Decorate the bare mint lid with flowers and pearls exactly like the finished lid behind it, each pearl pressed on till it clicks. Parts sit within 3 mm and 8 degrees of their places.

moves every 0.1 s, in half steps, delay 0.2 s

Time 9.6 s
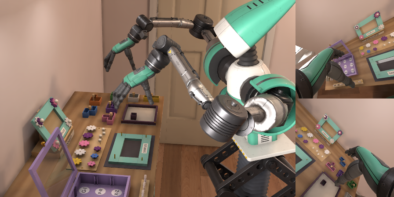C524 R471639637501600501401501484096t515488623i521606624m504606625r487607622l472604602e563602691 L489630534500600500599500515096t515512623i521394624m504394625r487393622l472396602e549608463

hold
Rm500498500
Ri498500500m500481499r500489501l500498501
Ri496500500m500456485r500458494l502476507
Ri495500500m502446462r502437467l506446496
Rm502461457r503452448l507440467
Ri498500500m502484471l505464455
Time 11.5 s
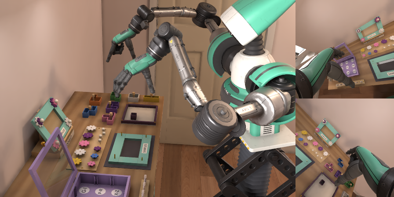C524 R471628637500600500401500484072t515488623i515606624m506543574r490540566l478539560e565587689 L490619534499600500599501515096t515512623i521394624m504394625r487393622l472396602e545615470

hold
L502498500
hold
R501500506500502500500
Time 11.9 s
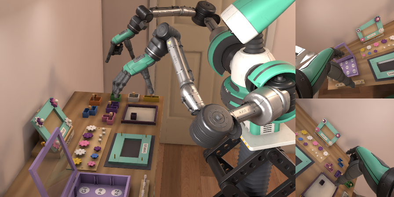C524 R471629637501600501401501484072t515488623i515606624m506543574r490540566l478539560e565587689 L489620533500600500599500515096t515512623i521394624m504394625r487393622l472396602e544618472

R499502516498504500500
R496504528496508501500e511516508
R496508540496512501500e514520511
R496514548496516501500e514528513
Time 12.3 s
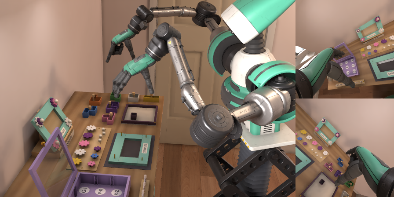C524 R471629638501600501401501485072t515488623i515606624m506543574r490540566l478539560e565588690 L489620534500600500599500515096t515512623i521394624m504394625r487393622l472396602e544618472

R495520552494518501500e515538515
R493528552492518500500e513544515
R492536545492518500500e507554514
R491542535492516498500e500556510
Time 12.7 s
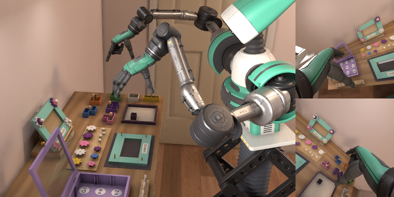C524 R470633648500600496400500496072t515488623i515606624m506543574r490540566l478539560e568594693 L490620534500600500599500515096t515512623i521394624m504394625r487393622l472396602e544618472

R489550522490514498500e492562507
R484554507491510496500e485564503
R478552487493506496500e472562496
R478554471495504497500e463558490
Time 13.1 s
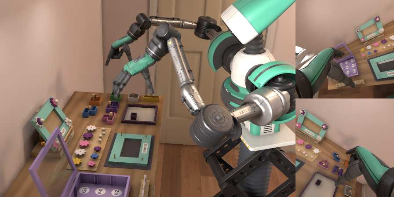C524 R468640655500599490400501507072t515488623i515606624m506543574r490540566l478539560e569606695 L490620534500600500599500515096t515512623i521394624m504394625r487393622l472396602e544619472

R473542453498500500500e458548485
R472540441500496498500e449546479
R467528432504494499500e444530474
R470522428506492501500e443520472
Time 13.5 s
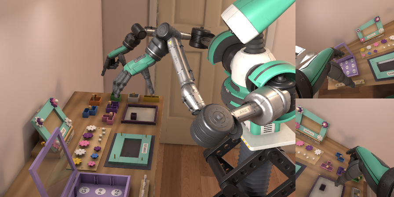C524 R463653650502599484401504511072t515488623i515606624m506543574r490540566l478539560e561618693 L490621534500600500599500515096t515512623i521394624m504394625r487393622l472396602e544619472

R472510429509492504500e449510473
R478506432511492504500e449504471
R478498438511492504500e455496472
R483498447511492504500e462494476
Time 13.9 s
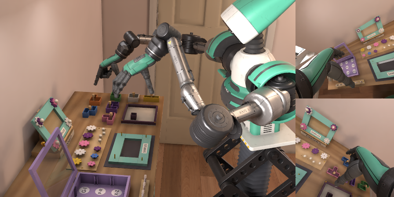C524 R457657637503599488400503506072t515488623i515606624m506543574r490540566l478539560e549623687 L489620534500600500599500515096t515512623i521394624m504394625r487393622l472396602e544618472

R484494458509492506500e470490479
R489494467509494506500e475490482
R492492478e484492488
R497496487504498503500
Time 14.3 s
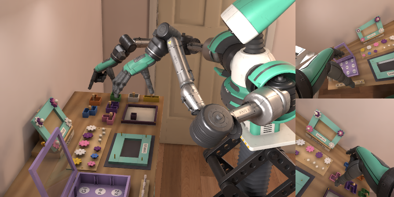C524 R453657625500600496400500500072t515488623i515606624m506543574r490540566l478539560e541622682 L489620534500600500599500515096t515512623i521394624m504394625r487393622l472396602e544618472

hold
hold
hold
hold
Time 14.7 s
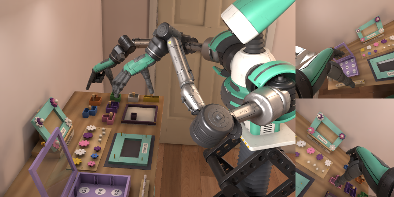C524 R451656621497600500400497498072t515488623i515606624m506543574r490540566l478539560e538621680 L489620534500600500599500515096t515512623i521394624m504394625r487393622l472396602e544618472

R500502500t500503501i500497501 L500492500
R496504497500502500500t500509502i500492502 L502484500e501480496
R491508494t500511501i500489501 L504472499e504462493
R488512491500502500500t500511500i500487500 L507462495e509452488
R484518488500504500500t500510500i500489500 L519452488e516446483
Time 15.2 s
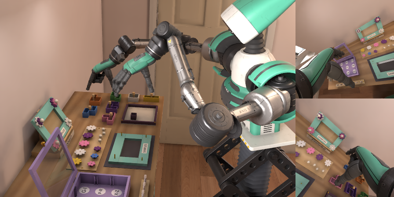C524 R451657621497600500400497498066t515491624i515602625m506543574r490540566l478539560e538621680 L490619534500600500599500515096t515512623i521394624m504394625r487393622l472396602e544617471

R481524486t500511500i500488500 L535452479e529444471
R479532485500504500500t500512500i500494500 L549466470e544450458
R479540483t500509500i500495500 L556482467e553458454
R479546483500502500500t500503500i500496500 L552494468e552474456
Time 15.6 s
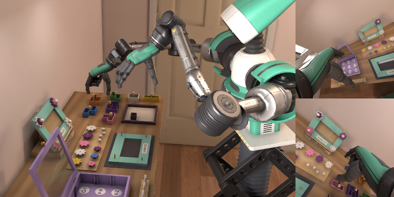C524 R447661619497600500400497500043t515506625i515585626m506543574r490540566l478539560e535623677 L493610531500600500599500515096t515512623i521394624m504394625r487393622l472396602e547606467

R479550485500504500500t500502500 L542498474e543480468
R482554488t500510499i500488499m500500499r500500499l501500499 L528500483e534484476
R486554491500504502500t500500499i500499500m500500501r500501500l501500500 L516500491e521488486
R491554494t500499500m500500501 Le509494494
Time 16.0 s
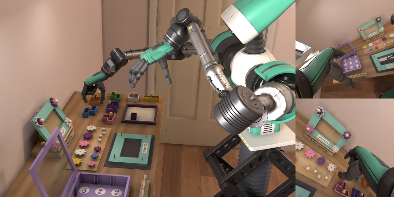C524 R443669616498600500400498502033t515514625i515580625m506543574r490540566l478539560e532627672 L503608525499600500599501515096t515512623i521394624m504394625r487393622l472396602e558599458

R493552494500502500500 L502498498
R495544497500504500500
R496538499
R500530500500502500500
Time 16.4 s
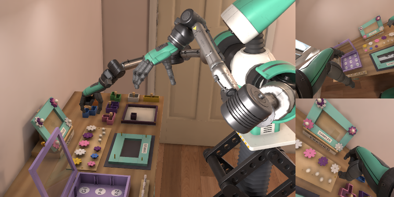C524 R440682614498600500400498504030t515516624i515578625m506543575r490541566l479539560e530630669 L506608524499600500599501515096t515512623i521394624m504394625r487393622l472396602e561598456

R502524500500504500500
R500514500
R500508500
hold
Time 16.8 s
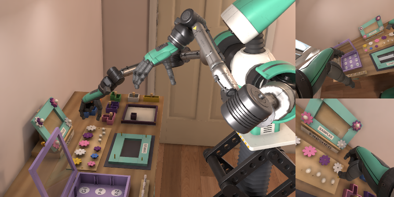C524 R440688614498600500400498506030t515516624i515578625m506543575r490541566l479539560e530633668 L506608524499600500599501515096t515512623i521394624m504394625r487393622l472396602e561598456

hold
hold
hold
R500500500
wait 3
R501506506
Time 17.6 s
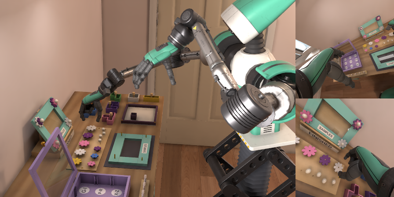C524 R440690614498600500400498508030t515516624i515578625m506543575r490541566l479539560e530634668 L506608524500600500599500515096t515512623i521394624m504394625r487393622l472396602e561598456

R500518510500498500500
R498540510
R499554504
R500546500
R500526498t500503500i500497500
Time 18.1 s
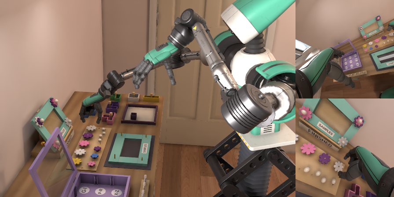C524 R440693615498600500400498507030t515516624i515578625m506543575r490541566l479539560e531635668 L506608524499600500599501515096t515512623i521394624m504394625r487393622l472396602e561598456

R500510500t500509500i500492500
R502506500t500502500i500498500m500500499
Rt500507499i500494499m500500498r500500498l500500499
Rt501514497i501487497m500500497r500500497l500500497
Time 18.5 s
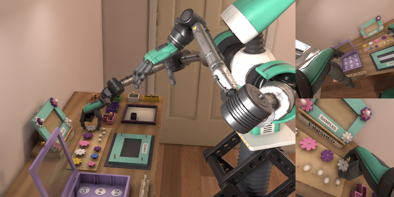C524 R440701615498600500400498507025t515519625i515575625m506543575r490541566l479539560e531638666 L506608524500600500599500515096t515512623i521394624m504394625r487393622l472396602e561598456

Rt501518496i502482496m500500497
Rt501517496i502486497m500500497r500500497l500500497
Rt501519496i502484496m500500497r500500497
Rt501518496m500500497l501501498
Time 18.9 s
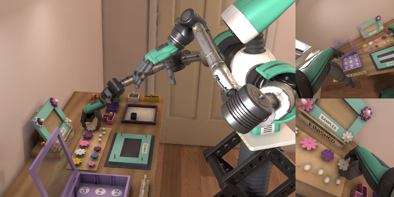C524 R440701615498600500400498507020t515522624i516570625m506543572r490541564l479540557e531638666 L506608524499600500599501515096t515512623i521394624m504394625r487393622l472396602e561598456

Rm500500497r500500497l501501498
Rm500500497l500501498
R498498502m500500497r500500497l500500498
R498484502
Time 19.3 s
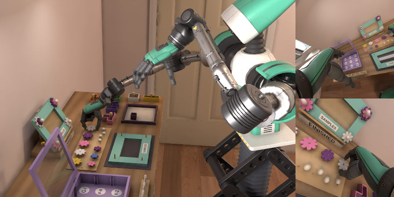C524 R440701615498600500400498507019t516522624i516570625m506544568r491541560l479540555e531638666 L506608524499600500599501515096t515512623i521394624m504394625r487393622l472396602e561598456

R500468500i501485496m500501498r499501498l500501498e498482508
R508456500500502502500
R524458493500504500500
R552468486500510500500m500501499r500501499
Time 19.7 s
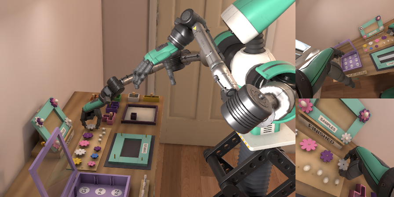C524 R440698615498600500400498507019t515522624i516570625m506544565r490541558l479541552e531636667 L506608524500600500599500515096t515512623i521394624m504394625r487393622l472396602e561598456

R578480480500514500500
R593492475500516500500
R600498474498516498500
R600500472498518498500e515500515
